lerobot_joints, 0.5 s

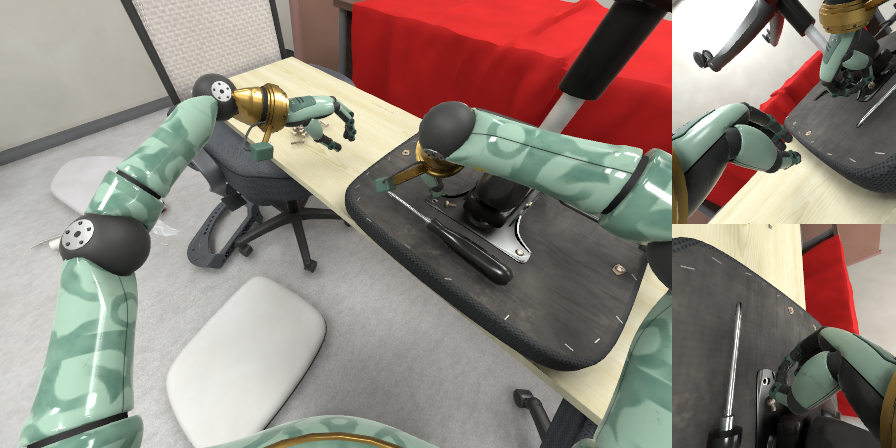R joints 133 22 60 86 90 78 -129, 481 -151 83, -3 -35 -94, 100 -1 -3, 0, tips 15 34 90, 16 44 91, 5 37 57. L joints 105 21 95 48 -48 -53 -36, 542 13 133, 18 -44 -88, -47 75 -47, 13, tips 14 -33 105, 17 -60 106, 4 -58 106. Torso joints 301. Camera 133 3 416, 63 2 -78, 4 -100 0
{"right_j1.pos": 133.3, "right_j2.pos": 22.3, "right_j3.pos": 60.5, "right_j4.pos": 85.8, "right_j5.pos": 89.6, "right_j6.pos": 78.0, "right_j7.pos": -129.2, "right_grip.pos": 0, "right_thumb_x.pos": 14.8, "right_thumb_y.pos": 33.7, "right_thumb_z.pos": 89.6, "right_index_x.pos": 15.9, "right_index_y.pos": 44.2, "right_index_z.pos": 91.2, "right_middle_x.pos": 5.5, "right_middle_y.pos": 37.1, "right_middle_z.pos": 56.7, "left_j1.pos": 105.2, "left_j2.pos": 20.8, "left_j3.pos": 95.5, "left_j4.pos": 48.4, "left_j5.pos": -48.1, "left_j6.pos": -53.1, "left_j7.pos": -36.2, "left_grip.pos": 17, "left_thumb_x.pos": 13.8, "left_thumb_y.pos": -33.1, "left_thumb_z.pos": 104.8, "left_index_x.pos": 17.4, "left_index_y.pos": -60.3, "left_index_z.pos": 105.7, "left_middle_x.pos": 3.7, "left_middle_y.pos": -57.9, "left_middle_z.pos": 105.6, "t1.pos": 300.7}

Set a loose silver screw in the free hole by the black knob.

{"right_j1.pos": 138.6, "right_j2.pos": 37.9, "right_j3.pos": 58.4, "right_j4.pos": 106.1, "right_j5.pos": 80.1, "right_j6.pos": 70.6, "right_j7.pos": -119.2, "right_grip.pos": 6, "right_thumb_x.pos": 14.8, "right_thumb_y.pos": 27.1, "right_thumb_z.pos": 90.6, "right_index_x.pos": 14.8, "right_index_y.pos": 51.8, "right_index_z.pos": 92.2, "right_middle_x.pos": 5.5, "right_middle_y.pos": 35.7, "right_middle_z.pos": 61.1, "left_j1.pos": 105.2, "left_j2.pos": 20.7, "left_j3.pos": 95.5, "left_j4.pos": 48.3, "left_j5.pos": -48.0, "left_j6.pos": -53.1, "left_j7.pos": -36.2, "left_grip.pos": 17, "left_thumb_x.pos": 13.6, "left_thumb_y.pos": -33.2, "left_thumb_z.pos": 104.8, "left_index_x.pos": 17.3, "left_index_y.pos": -59.6, "left_index_z.pos": 105.7, "left_middle_x.pos": 3.7, "left_middle_y.pos": -58.3, "left_middle_z.pos": 105.7, "t1.pos": 300.7}
